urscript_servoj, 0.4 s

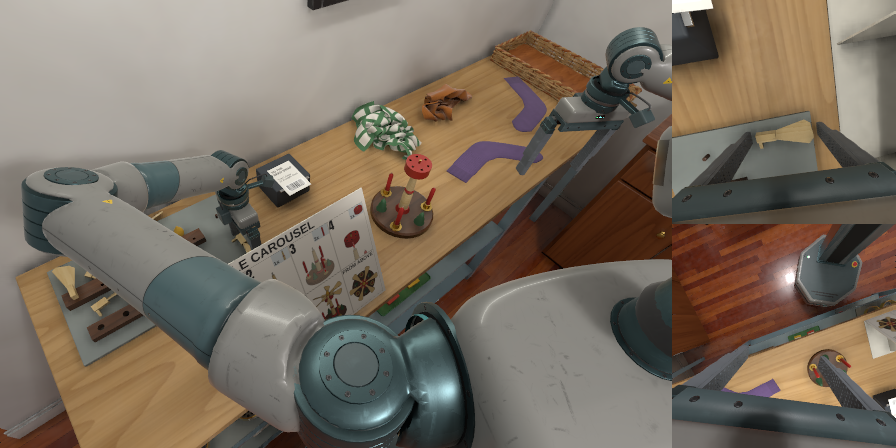R joints 93 61 -81 121 -83 99 -120, 501 -328 325, 0 0 -100, 0 100 0, 128. L joints 83 51 -116 93 -90 62 -23, 565 363 30, -10 -5 -99, -89 -44 11, 118. Torso joints 816. Base. Camera -1 299 885, 57 -17 -80, -18 -98 9
servoj([1.6286, 1.0694, -1.4213, 2.1094, -1.4450, 1.7275, -2.0896]) # right
rq_move(0) # right
servoj([1.4540, 0.8931, -2.0160, 1.6198, -1.5641, 1.0776, -0.3957]) # left
rq_move(19) # left
set_torso([0.816])
set_base([0.000, 0.000, 0.0000])

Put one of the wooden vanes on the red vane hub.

servoj([1.6294, 1.0554, -1.4233, 2.1031, -1.4453, 1.7266, -2.0469]) # right
servoj([1.4619, 0.8956, -2.0138, 1.6231, -1.5579, 1.0879, -0.3976]) # left
rq_move(65) # left
set_base([0.000, 0.000, 0.0002])
